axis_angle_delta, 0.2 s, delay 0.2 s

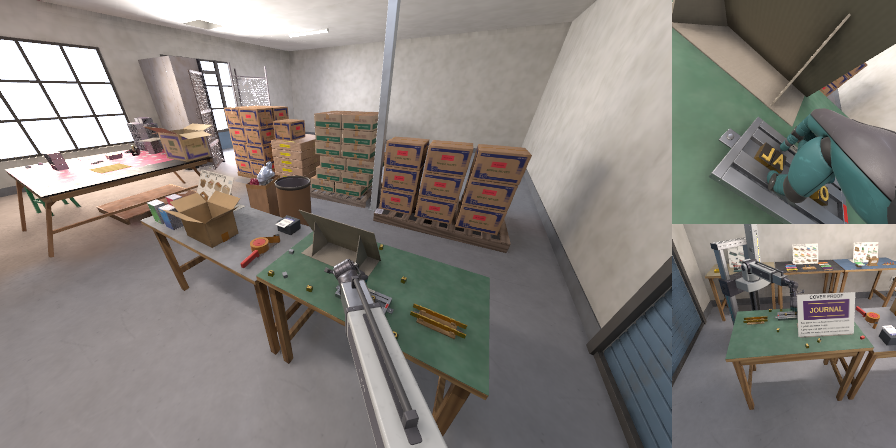R 704 -121 37, 1 0 -100, 69 -73 1, 15, tips 15 22 122, 15 71 123, 7 33 77, -8 30 71, -18 30 63. Base. Camera 41 146 786, 83 -23 -51, -27 -96 0

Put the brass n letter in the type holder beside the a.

position: 0.1 -3.4 3.0; rotation: -0.08 -0.03 -1.00 1.0; gripper: 1.9; thumb: 0.0 -0.1 0.0; index: 0.0 0.3 0.0; middle: -0.1 0.2 0.6; ring: 0.0 0.1 0.5; little: 0.0 0.2 0.6
base: 0.0 0.0 0.0
